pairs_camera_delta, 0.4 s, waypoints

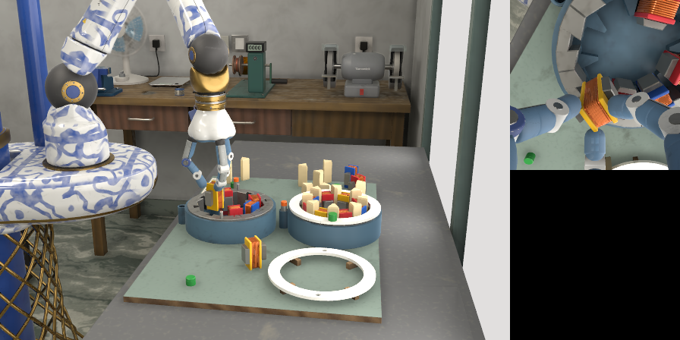R -82 23 1221, 2 95 30, 100 0 -5, 25, tips 0 -21 146, 17 10 147, -18 10 146. Base. Camera 528, -1 -95 -31

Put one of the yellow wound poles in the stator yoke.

position x=-1 y=+8 z=+3 rotation rx=+0.7 ry=+0.0 rz=-0.1 grip=-15 thumb thumb_x=+0 thumb_y=+12 thumb_z=-5 index index_x=-17 index_y=-10 index_z=-9 middle middle_x=+16 middle_y=-9 middle_z=-8 | base forward=+0 left=+0 turn_left=+0.0
